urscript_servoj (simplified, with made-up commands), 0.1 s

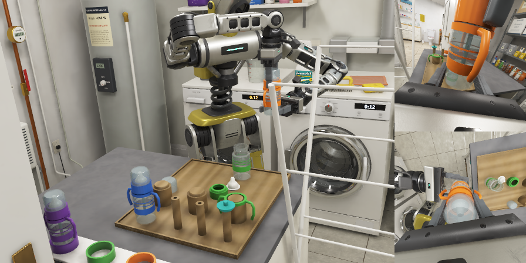R joints 116 16 -94 100 -66 90 41, 372 -7 295, 0 -1 -100, 66 -75 1, 57. L joints 41 51 -73 122 1 4 -129, 375 -17 196, 32 -95 -1, -95 -32 0, 58. Torso joints 473. Base. Camera 1519 -789 655, -86 37 -36, 42 91 -8
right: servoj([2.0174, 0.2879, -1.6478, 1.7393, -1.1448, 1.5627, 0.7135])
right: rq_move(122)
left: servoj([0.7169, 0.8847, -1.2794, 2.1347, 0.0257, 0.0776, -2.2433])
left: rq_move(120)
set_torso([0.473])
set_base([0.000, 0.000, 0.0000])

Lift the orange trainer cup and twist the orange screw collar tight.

right: servoj([2.0429, 0.2916, -1.6767, 1.7413, -1.1238, 1.5332, 0.8649])
right: rq_move(145)
left: servoj([0.6956, 0.8805, -1.2621, 2.1384, 0.0205, 0.0629, -2.2544])
left: rq_move(143)
set_base([0.000, 0.000, 0.0002])
